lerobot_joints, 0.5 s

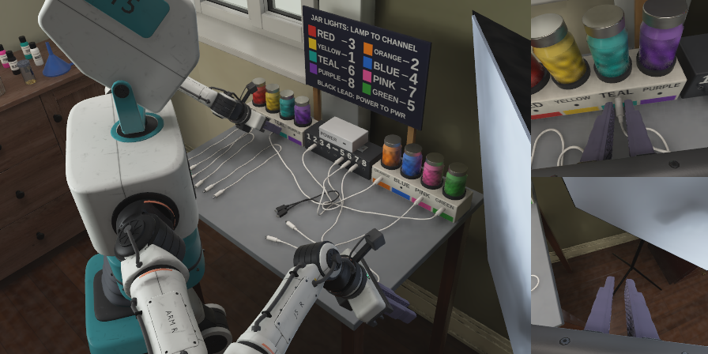R joints 115 88 -120 134 55 -60 -124, 470 -350 952, 65 0 -76, 0 -100 0, 17. L joints 90 90 -124 117 17 -48 -85, 461 520 823, 64 34 -69, 47 -88 1, 16. Torso joints 343. Base. Camera 120 -908 1801, 16 77 -62, 96 -27 -9
{"right_j1.pos": 115.1, "right_j2.pos": 87.8, "right_j3.pos": -119.6, "right_j4.pos": 133.7, "right_j5.pos": 55.1, "right_j6.pos": -59.9, "right_j7.pos": -124.1, "right_grip.pos": 13, "left_j1.pos": 90.3, "left_j2.pos": 90.0, "left_j3.pos": -124.2, "left_j4.pos": 116.8, "left_j5.pos": 16.8, "left_j6.pos": -48.3, "left_j7.pos": -85.3, "left_grip.pos": 13, "t1.pos": 343.1, "forward.pos": 0.0, "left.pos": 0.0, "turn_left.pos": 0.0}

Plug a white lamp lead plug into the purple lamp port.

{"right_j1.pos": 115.1, "right_j2.pos": 87.8, "right_j3.pos": -119.6, "right_j4.pos": 133.7, "right_j5.pos": 55.1, "right_j6.pos": -59.9, "right_j7.pos": -124.1, "right_grip.pos": 13, "left_j1.pos": 91.2, "left_j2.pos": 95.1, "left_j3.pos": -121.6, "left_j4.pos": 123.4, "left_j5.pos": 19.5, "left_j6.pos": -51.9, "left_j7.pos": -89.5, "left_grip.pos": 13, "t1.pos": 343.2, "forward.pos": 0.0, "left.pos": 0.0, "turn_left.pos": 0.0}
